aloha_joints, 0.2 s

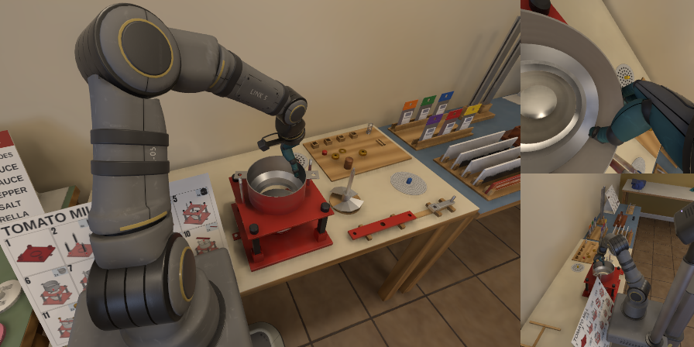R joints 12 30 -43 107 37 37 -73, 337 -328 947, -42 -16 -90, 91 -14 -40, 32, tips 14 18 105, 17 64 106, 4 60 105. Torso joints 590. Base. Camera -119 -112 1409, 71 -18 -68, -30 -95 -6
[0.213, 0.531, -0.759, 1.872, 0.651, 0.647, -1.281, 0.39, 0.014, 0.018, 0.105, 0.017, 0.064, 0.106, 0.004, 0.060, 0.105, 0.590, 0.000, 0.000, 0.000]

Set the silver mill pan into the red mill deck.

[0.172, 0.559, -0.822, 1.851, 0.662, 0.677, -1.065, 0.38, 0.013, 0.018, 0.105, 0.018, 0.061, 0.105, 0.004, 0.061, 0.106, 0.590, 0.000, 0.000, 0.000]
